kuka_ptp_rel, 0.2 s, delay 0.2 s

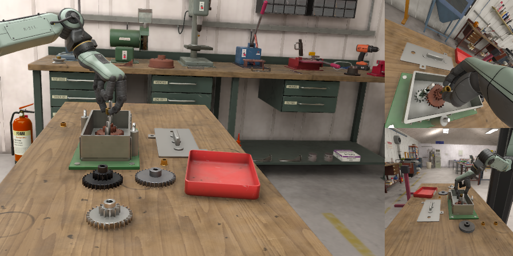R joints 34 6 97 -34 -88 64, 423 -362 108, 0 0 -100, -21 -98 0, 13, tips 20 38 148, 31 70 150, 8 70 150, -13 51 68. Torso joints 833. Base. Camera -639 -775 364, 95 15 -26, 17 -98 6

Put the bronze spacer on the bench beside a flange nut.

PTP_REL {A1 -1.86, A2 0.21, A3 3.59, A4 -0.55, A5 -4.15, A6 -0.65}
GRIP(0.0)
